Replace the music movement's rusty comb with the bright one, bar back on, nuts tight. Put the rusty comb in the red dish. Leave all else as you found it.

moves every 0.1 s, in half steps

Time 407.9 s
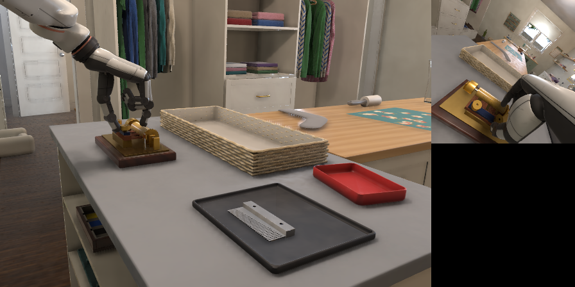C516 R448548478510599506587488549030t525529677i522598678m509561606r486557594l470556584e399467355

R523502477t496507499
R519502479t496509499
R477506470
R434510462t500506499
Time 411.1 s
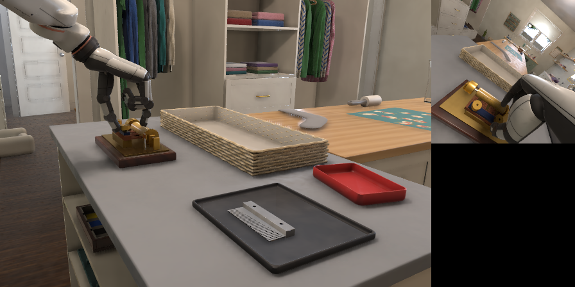C516 R448547478510599506587488549029t525529677i521598678m509561606r486557594l470556584e399467355

R523502477t496507499i500501500
R521502480t496509499
R495504479t497509499
R469506478t499507499
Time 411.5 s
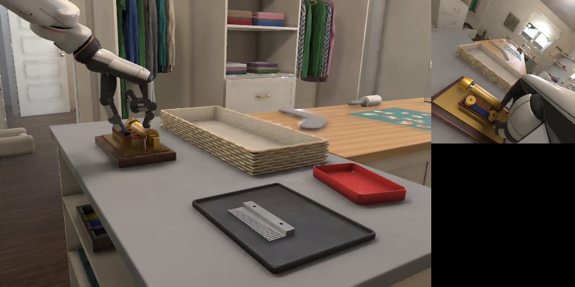C516 R449548473510599506587488549022t519536676i522599678m509562606r486557594l470556584e399466351

R469504486t501500500
Rt502497501
hold
hold
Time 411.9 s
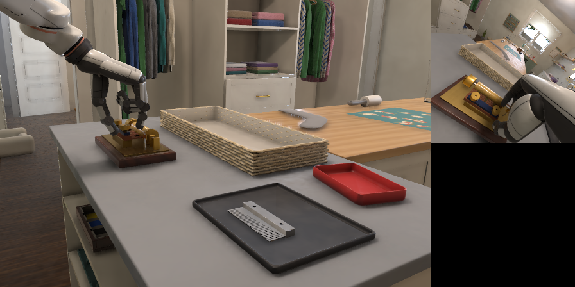C516 R446548472511599506587488549024t521534677i522599678m509562606r486557594l470556584e398466349

hold
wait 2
R482504488
R468506480
R471504492
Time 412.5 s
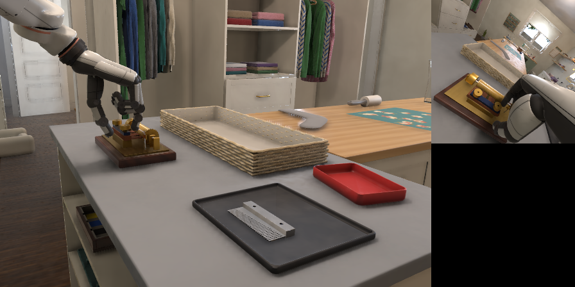C516 R443549470511599506587488549025t521534677i522599678m509562606r486557594l470556584e397465347

R485504511
R489504519
R485502521
R479502520i501495500
